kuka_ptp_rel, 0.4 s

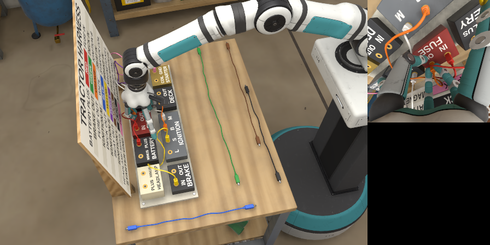R joints 3 61 53 1 61 -3, 797 -30 90, 9 0 -100, 100 0 9, 21, tips 0 -17 146, 113 -36 129, 11 15 147, -11 16 147, -111 -36 131. Torso joints 745. Base. Camera 731 747 1171, -6 -55 -84, -98 18 -5

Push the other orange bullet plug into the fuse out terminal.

PTP_REL {A1 0.01, A2 -0.46, A3 0.39, A4 0.00, A5 0.03, A6 -0.01}
GRIP(20.0)
SET_ring({ring_x 1.7, ring_y -0.8, ring_z -1.2})
